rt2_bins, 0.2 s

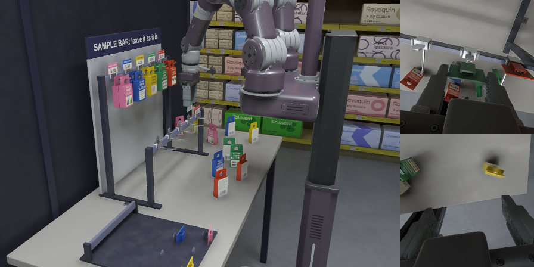R 217 -378 1078, 0 0 -100, -1 -100 0, 94. L 394 -55 1097, 3 1 -100, 3 -100 -1, 53. Base. Camera -136 1253 1480, 32 -88 -35, -94 -35 1

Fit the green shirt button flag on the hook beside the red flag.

0 128 128 128 128 128 128 0 128 126 127 129 129 123 139 128 128 128
